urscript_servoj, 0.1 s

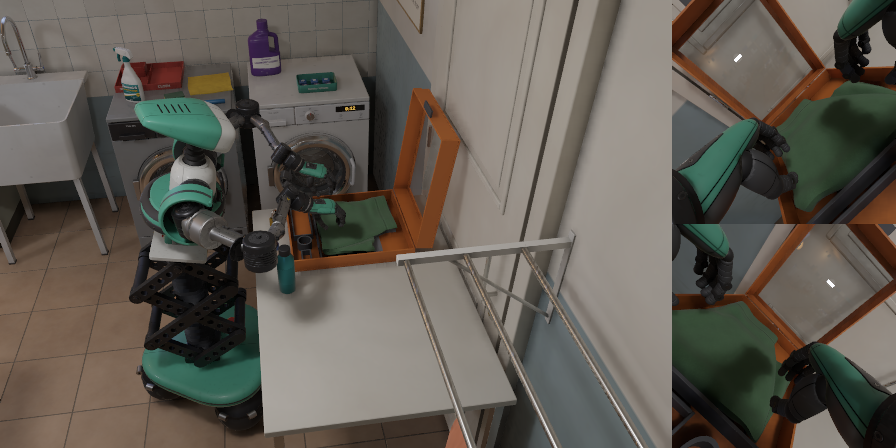R joints 108 49 -100 129 38 -69 78, 512 -67 120, 27 1 -96, 93 25 27, 31, tips 15 24 124, 21 70 125, 4 70 126, -13 70 121, -28 72 109. L joints 98 61 -90 135 37 -70 72, 502 123 121, 27 0 -96, -95 18 -27, 31, tips 15 -23 124, 21 -70 125, 4 -70 125, -12 -70 121, -27 -72 109. Torso joints 186. Base. Camera 370 -1726 1418, 7 78 -62, 99 -10 -1
servoj([1.8908, 0.8604, -1.7520, 2.2597, 0.6594, -1.2026, 1.3581]) # right
rq_move(172) # right
set_thumb([0.015, 0.024, 0.124]) # right
set_index([0.021, 0.070, 0.125]) # right
set_middle([0.004, 0.070, 0.126]) # right
set_ring([-0.013, 0.070, 0.121]) # right
set_little([-0.028, 0.072, 0.109]) # right
servoj([1.7184, 1.0727, -1.5794, 2.3541, 0.6392, -1.2213, 1.2611]) # left
rq_move(171) # left
set_thumb([0.015, -0.023, 0.124]) # left
set_index([0.021, -0.070, 0.125]) # left
set_middle([0.004, -0.070, 0.125]) # left
set_ring([-0.012, -0.070, 0.121]) # left
set_little([-0.027, -0.072, 0.109]) # left
set_torso([0.186])
set_base([0.000, 0.000, 0.0000])

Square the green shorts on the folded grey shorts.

servoj([1.9055, 0.8629, -1.7338, 2.2610, 0.6918, -1.2111, 1.3414]) # right
set_thumb([0.015, 0.023, 0.124]) # right
set_index([0.021, 0.071, 0.125]) # right
servoj([1.7359, 1.0737, -1.5599, 2.3544, 0.6759, -1.2323, 1.2442]) # left
rq_move(172) # left
set_base([0.000, 0.000, 0.0001])
